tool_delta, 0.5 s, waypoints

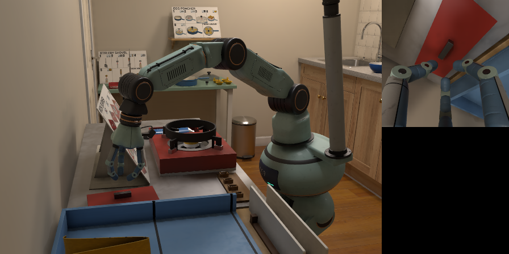R -196 438 985, -19 98 -6, 33 0 -94, 30, tips 0 -23 147, 19 12 147, -19 11 147. Base. Camera 535, 0 29 96, 100 0 0

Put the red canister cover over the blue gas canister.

R512497558500499502500t500500500i500500500m500501500 B500500500
